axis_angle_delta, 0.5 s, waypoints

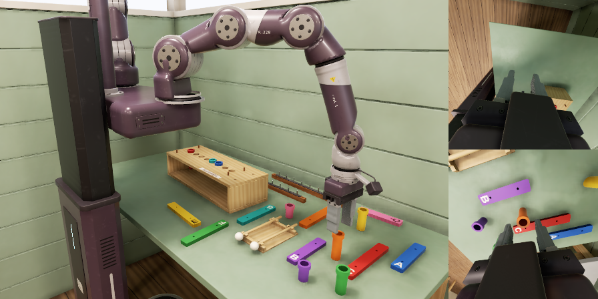R 290 -551 864, 1 0 -100, 100 -7 1, 48. L 141 444 1016, 0 0 -100, 100 -6 0, 37. Base. Camera -427 -946 1298, 62 73 -30, 76 -65 0

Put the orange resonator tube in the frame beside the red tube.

right position: 0.0 0.2 -2.4; rotation: -1.00 -0.04 0.00 0.5
left rotation: -1.00 0.05 0.00 0.1
base: 0.0 0.0 0.0
